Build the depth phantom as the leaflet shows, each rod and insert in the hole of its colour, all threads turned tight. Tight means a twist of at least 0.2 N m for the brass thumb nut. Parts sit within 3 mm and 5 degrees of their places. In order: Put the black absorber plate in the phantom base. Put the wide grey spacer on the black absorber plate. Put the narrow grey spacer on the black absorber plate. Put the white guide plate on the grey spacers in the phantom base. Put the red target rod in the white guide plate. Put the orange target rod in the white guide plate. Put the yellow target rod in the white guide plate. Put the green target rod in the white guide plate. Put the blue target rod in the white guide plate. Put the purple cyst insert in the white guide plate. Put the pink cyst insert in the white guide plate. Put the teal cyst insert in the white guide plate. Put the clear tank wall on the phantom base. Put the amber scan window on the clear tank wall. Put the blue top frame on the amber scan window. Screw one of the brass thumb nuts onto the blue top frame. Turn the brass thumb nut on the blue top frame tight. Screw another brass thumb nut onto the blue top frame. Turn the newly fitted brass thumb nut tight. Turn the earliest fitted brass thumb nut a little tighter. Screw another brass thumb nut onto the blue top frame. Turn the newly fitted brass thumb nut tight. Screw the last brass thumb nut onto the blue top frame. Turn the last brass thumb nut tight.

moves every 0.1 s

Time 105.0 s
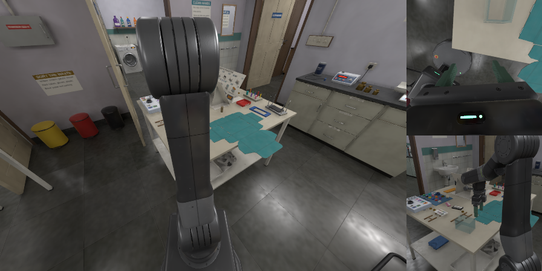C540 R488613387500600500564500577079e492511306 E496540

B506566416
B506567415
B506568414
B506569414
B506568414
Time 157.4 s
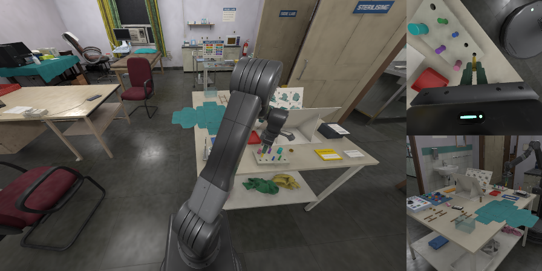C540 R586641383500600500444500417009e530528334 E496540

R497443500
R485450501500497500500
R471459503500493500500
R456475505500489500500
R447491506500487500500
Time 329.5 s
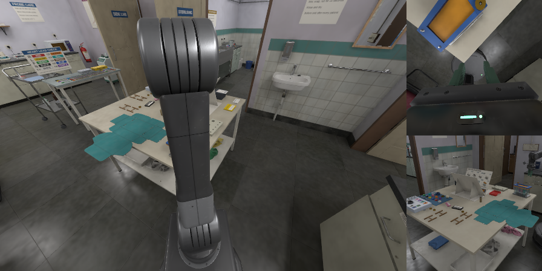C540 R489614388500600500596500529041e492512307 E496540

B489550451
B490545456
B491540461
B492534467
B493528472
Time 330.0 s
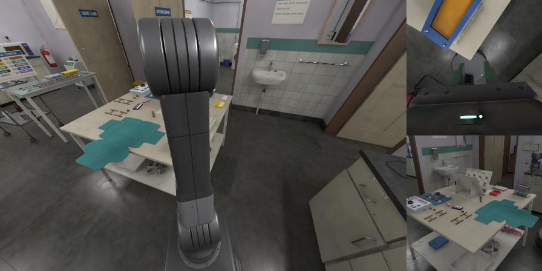C540 R489614388500600500596500529041e492512307 E496540

B494522478
B496516484
B497510490
hold
B500503499
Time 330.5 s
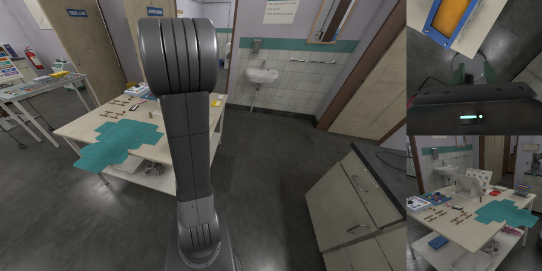C540 R489614388500600500596500529041e490512307 E496540

B501507499
B502512498
B502517497
B502522496
B502526495
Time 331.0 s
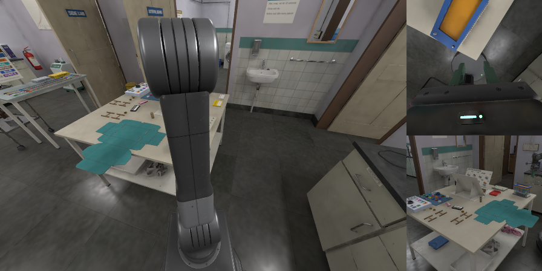C540 R488614388500600500596500529041e491512306 E496540

B503531494
B504535493
B505539492
B505543492
B505548491
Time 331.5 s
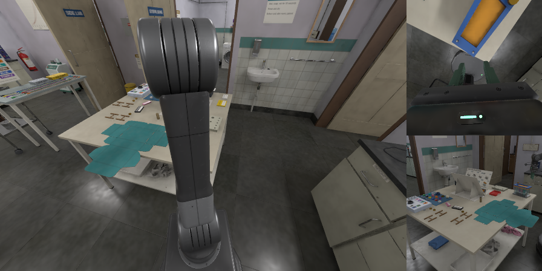C540 R488614388500600500596500529041e490512306 E496540

B505551490
B506554489
B507558489
B507561489
B507564488
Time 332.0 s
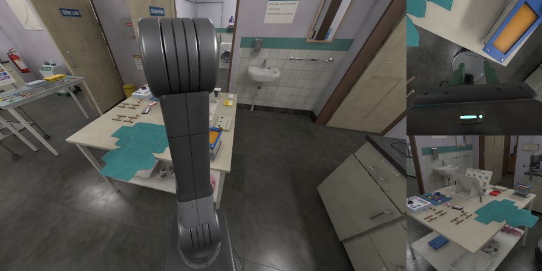C540 R488614388500600500596500529041e490512306 E496540

B507566487
B508568486
B508570486
B508572486
B508574486
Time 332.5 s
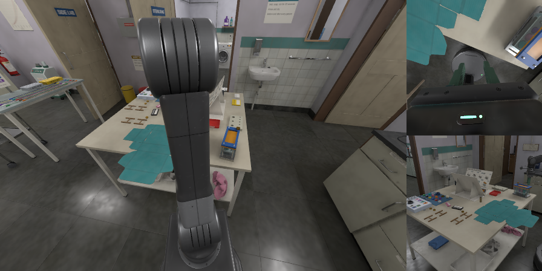C540 R488614388500600500596500529041e494512306 E496540

B509575486
B509575485
B509576485
B508576485
B508576486
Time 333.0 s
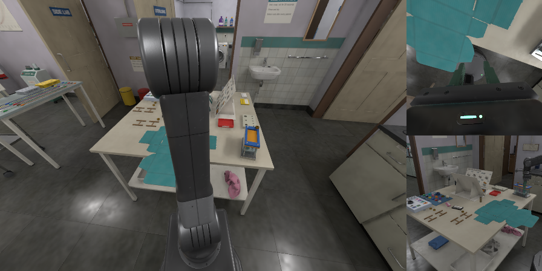C540 R489614388500600500596500529041e494512306 E496540

B509575486
B509575485
B508574485
B508572486
B508570487
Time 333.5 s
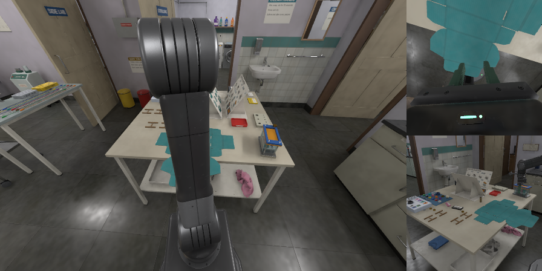C540 R489614388500600500596500529041e494512306 E496540

B508569487
B508567487
B507564487
B507561488
B506558489
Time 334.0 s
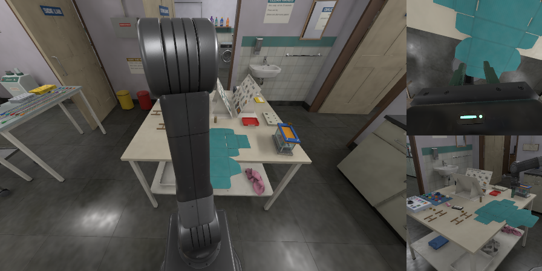C540 R489614388500600500596500529041e493512306 E496540

B506555489
B506552490
B505548491
B505544492
B504540492
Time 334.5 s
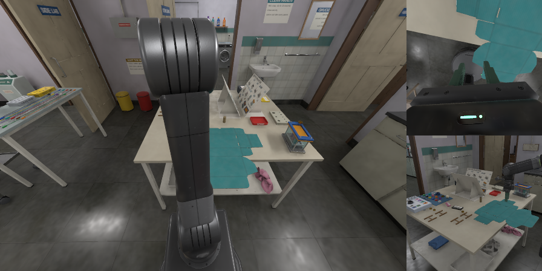C540 R489614388500600500596500529041e492512306 E496540

B504536493
B503531494
B503526495
B503522495
B502518496
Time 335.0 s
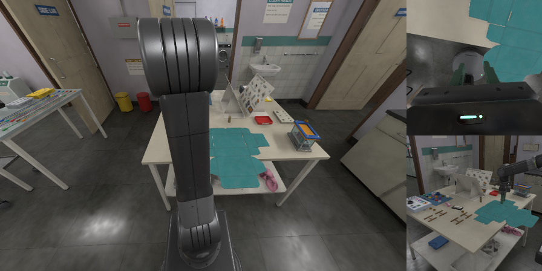C540 R489614388500600500596500529041e491512306 E496540

B501513498
B501508499
hold
B506507500
B515518500
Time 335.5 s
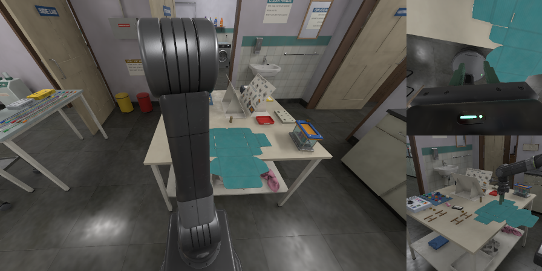C540 R488613389500600501596500529041e490512306 E496540

B525530500
B532538500
B535541500
B533539500
B527532500
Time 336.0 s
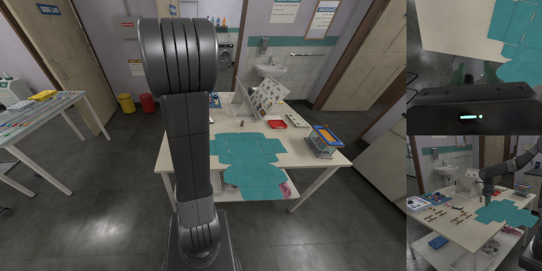C540 R489614388500600500596500529041e493512305 E496540

B517521500
hold
hold
hold
hold
